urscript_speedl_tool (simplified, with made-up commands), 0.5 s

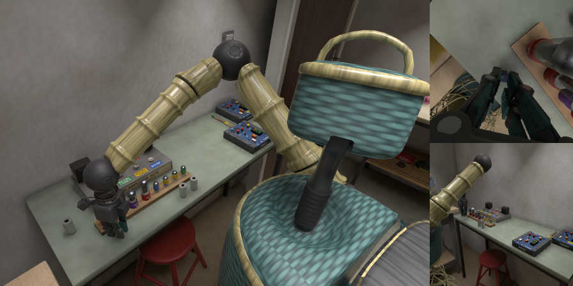R -271 693 478, 0 100 0, 18 1 98, 13. Base. Camera 741, 3 59 81, 100 -5 0

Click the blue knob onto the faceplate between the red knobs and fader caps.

speedl(in_tool([-0.089, 0.168, -0.096, 0.00, 0.00, 0.48]), a=5)
rq_move(254)
set_base([0.000, 0.000, 0.000])
